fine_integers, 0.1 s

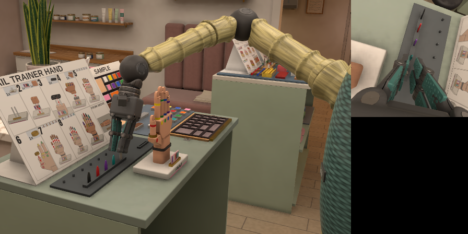R 752 -68 61, 7 42 -91, 99 -17 0, 13. Camera 367 899 481, 21 -93 -30, -97 -23 2
75208,-6760,6074,-21562,-18146,-4784,1325

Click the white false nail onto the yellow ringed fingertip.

75168,-6766,5597,-21567,-18146,-4792,1323
